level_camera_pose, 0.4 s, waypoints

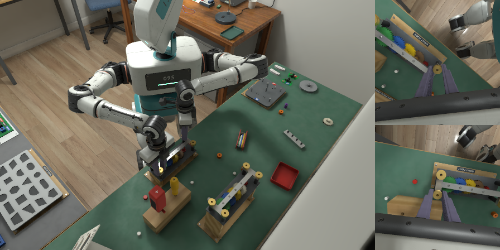R -92 916 555, 0 100 0, 67 0 74, 24. L 1 916 731, 0 100 0, -8 0 100, 23. Base. Camera 1029, 1 76 65, 100 -2 0
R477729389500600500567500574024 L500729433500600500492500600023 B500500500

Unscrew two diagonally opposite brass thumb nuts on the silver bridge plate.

R477729389500600500476500597000 L500729433500600500414500550000
